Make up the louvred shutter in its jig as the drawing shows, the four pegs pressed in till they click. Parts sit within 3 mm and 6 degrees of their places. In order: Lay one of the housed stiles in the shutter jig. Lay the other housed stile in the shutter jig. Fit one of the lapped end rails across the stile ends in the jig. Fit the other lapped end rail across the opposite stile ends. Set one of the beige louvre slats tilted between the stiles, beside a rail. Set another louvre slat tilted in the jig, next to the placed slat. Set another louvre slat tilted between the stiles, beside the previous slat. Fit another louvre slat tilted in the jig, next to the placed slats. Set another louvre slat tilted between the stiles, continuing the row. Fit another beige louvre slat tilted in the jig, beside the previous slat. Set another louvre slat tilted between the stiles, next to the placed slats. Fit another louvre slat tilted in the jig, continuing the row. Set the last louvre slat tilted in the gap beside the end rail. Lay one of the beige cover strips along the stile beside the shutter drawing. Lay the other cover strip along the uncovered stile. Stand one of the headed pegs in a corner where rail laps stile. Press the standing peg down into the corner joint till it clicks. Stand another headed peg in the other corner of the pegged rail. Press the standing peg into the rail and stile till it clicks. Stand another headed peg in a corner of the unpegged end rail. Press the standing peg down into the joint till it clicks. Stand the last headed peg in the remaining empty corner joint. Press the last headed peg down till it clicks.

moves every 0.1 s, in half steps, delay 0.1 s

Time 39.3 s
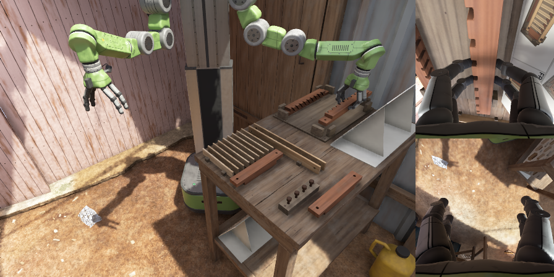C537 R390617465500600500597500474126t518426647i518574647m482574647r482426647e416579534 L648659516490599509559513420034t519523645i518474645m482474646r482524645e584592542

hold
hold
L497504503497500500500
L499514504
L499520504
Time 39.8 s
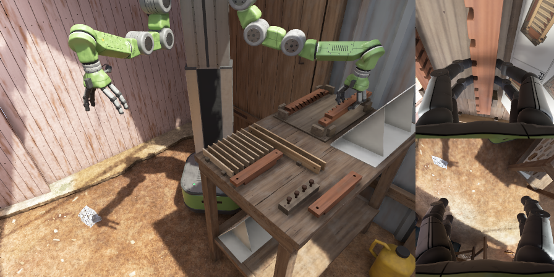C537 R390618465500600500597500474126t518426647i518574647m482574647r482426647e416579534 L648661516490599508559512420034t519523645i518474645m482474646r482524645e584593542

L497516500499500499500
L494510495
L491506492497500500500i500539482m500539482r500460479
L496506493497500503500
L500510497495500506500
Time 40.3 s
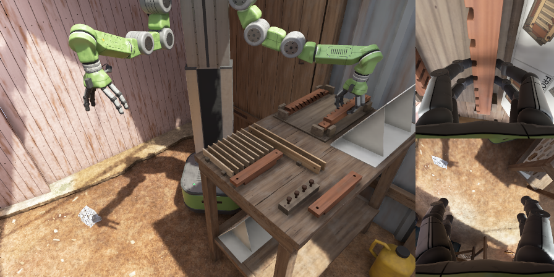C537 R390618465500600500597500474126t518426647i518574647m482574647r482426647e416579534 L648665514489599507559512420034t519523645i518474646m482474646r482524645e584594542

L501516501
L501522501
L501526501
L499526501
L497520503
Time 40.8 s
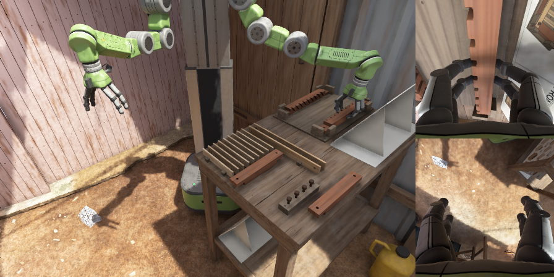C537 R390618465500600500597500474126t518426647i518574647m482574647r482426647e416579534 L648672514487599505559512420034t519523645i518474646m482474646r482523645e587595542

L497516503
hold
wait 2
L497498503t500479492i500531488m500531488r500468486
Lt500493498i500511498m500511498r500488497
Lt500501500i500499500m500500501r500500501
